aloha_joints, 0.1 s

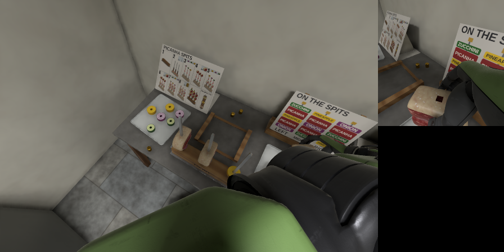R joints -48 62 45 53 100, 156 -606 213, 20 47 -86, 91 -41 -1, 48, tips 15 13 124, 21 76 126, 4 76 125, -13 76 121. Torso joints 882. Base. Camera 111 -28 900, 46 -20 -87, -40 -92 0
[-0.840, 1.087, 0.789, 0.926, 1.745, 0.50, 0.015, 0.013, 0.124, 0.021, 0.076, 0.126, 0.004, 0.076, 0.125, -0.013, 0.076, 0.121, 0.882, 0.000, 0.000, 0.000]

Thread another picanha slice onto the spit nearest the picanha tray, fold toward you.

[-0.840, 1.086, 0.790, 0.924, 1.744, 0.35, 0.016, 0.026, 0.123, 0.021, 0.068, 0.124, 0.004, 0.072, 0.124, -0.012, 0.076, 0.122, 0.910, 0.000, 0.000, 0.000]
